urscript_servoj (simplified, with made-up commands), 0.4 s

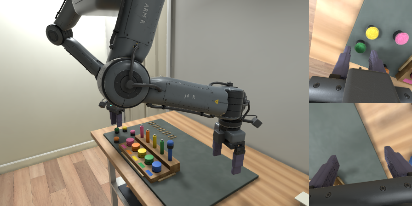R joints -28 3 13 108 -38 -76 -137, 245 -294 125, 2 0 -100, -26 -97 0, 94. L joints -39 45 -26 106 -20 -49 79, 96 301 69, 0 0 -100, 26 -97 0, 40. Torso joints 758. Base. Camera -260 -663 527, 50 80 -32, 85 -53 -1
right: servoj([-0.4950, 0.0506, 0.2206, 1.8787, -0.6706, -1.3327, -2.3923])
right: rq_move(1)
left: servoj([-0.6737, 0.7801, -0.4525, 1.8485, -0.3429, -0.8543, 1.3771])
left: rq_move(147)
set_torso([0.758])
set_base([0.000, 0.000, 0.0000])

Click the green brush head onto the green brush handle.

left: servoj([-0.6315, 0.7426, -0.4870, 1.7616, -0.3052, -0.8204, 1.3282])
